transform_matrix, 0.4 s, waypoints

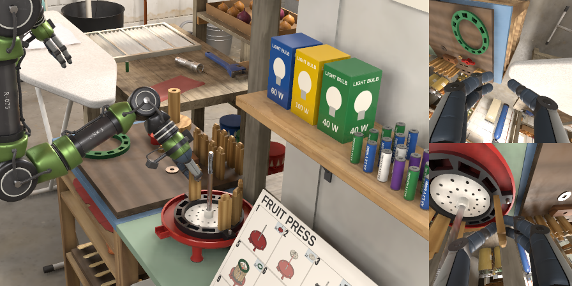R 500 -224 940, 49 12 -86, -11 99 8, 6, tips 0 -12 144, 12 11 146, -12 12 146. L 349 449 1034, 46 -26 -85, -4 95 -31, 24, tips 0 21 146, 12 -20 147, -12 -20 147. Base. Camera -115 -1528 1773, 41 79 -46, 90 -44 3
right matrix: -0.862 -0.110 0.494 0.500 -0.056 0.991 0.121 -0.224 -0.503 0.077 -0.861 0.940; gripper: 0.006; thumb: 0.000 -0.012 0.144; index: 0.012 0.011 0.146; middle: -0.012 0.012 0.146
left matrix: -0.888 -0.044 0.458 0.349 -0.179 0.950 -0.256 0.449 -0.424 -0.309 -0.851 1.034; gripper: 0.024; thumb: 0.000 0.021 0.146; index: 0.012 -0.020 0.147; middle: -0.012 -0.020 0.147
base: 0.000 0.000 0.000

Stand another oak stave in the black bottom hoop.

right matrix: -0.862 -0.110 0.495 0.500 -0.057 0.991 0.122 -0.224 -0.504 0.077 -0.861 0.937; gripper: 0.000; thumb: 0.000 -0.007 0.142; index: 0.012 0.006 0.145; middle: -0.012 0.007 0.144
left matrix: -0.888 -0.044 0.458 0.349 -0.179 0.950 -0.256 0.449 -0.424 -0.310 -0.851 1.034; thumb: 0.000 0.020 0.146
